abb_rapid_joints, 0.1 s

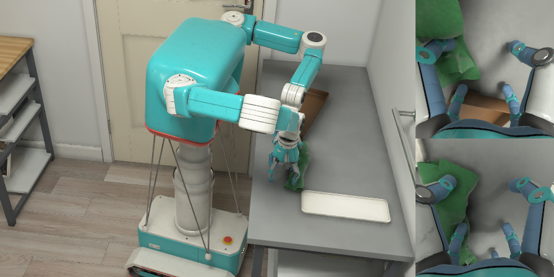R joints 107 54 -112 122 -86 55 116, 377 -181 28, -2 0 -100, -83 55 1, 89, tips 0 -54 122, 48 0 123, 0 48 123, -48 0 124. L joints 90 21 -82 101 -95 83 -25, 357 -15 23, -1 2 -100, -55 -83 -1, 83, tips 0 48 123, 55 0 122, 0 -48 123, -48 0 123. Torso joints 332. Base. Camera 514 -1454 1114, -24 76 -60, 95 32 2
T_ROB_R: MoveAbsJ [107.0,54.2,-112.2,121.9,-85.6,55.4,116.1], vmax, fine, tool0;
T_ROB_R: g_MoveTo 88.7;
T_ROB_R: Set_thumb [0.0,-54.1,122.4];
T_ROB_R: Set_index [47.6,0.0,123.5];
T_ROB_R: Set_middle [0.0,48.0,123.3];
T_ROB_R: Set_ring [-48.3,0.0,123.5];
T_ROB_L: MoveAbsJ [89.7,20.7,-81.6,101.1,-95.0,82.9,-25.4], vmax, fine, tool0;
T_ROB_L: g_MoveTo 82.9;
T_ROB_L: Set_thumb [0.0,48.0,123.3];
T_ROB_L: Set_index [54.8,0.0,121.8];
T_ROB_L: Set_middle [0.0,-48.4,123.4];
T_ROB_L: Set_ring [-48.1,0.0,123.4];
Set_torso [331.5];
Set_base [0.0,0.0,0.0];

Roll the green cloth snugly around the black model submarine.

T_ROB_R: MoveAbsJ [106.3,54.4,-113.0,124.3,-88.3,54.6,119.0], vmax, fine, tool0;
T_ROB_R: g_MoveTo 61.5;
T_ROB_R: Set_thumb [0.0,-39.5,122.8];
T_ROB_R: Set_index [30.3,0.0,121.4];
T_ROB_R: Set_middle [0.0,30.8,121.3];
T_ROB_R: Set_ring [-31.5,0.0,121.5];
T_ROB_L: MoveAbsJ [89.2,19.5,-82.3,101.9,-95.8,82.6,-23.4], vmax, fine, tool0;
T_ROB_L: Set_thumb [0.0,48.3,123.3];
T_ROB_L: Set_index [59.7,0.0,121.3];
T_ROB_L: Set_middle [0.0,-48.8,123.3];
T_ROB_L: Set_ring [-48.7,0.0,123.4];
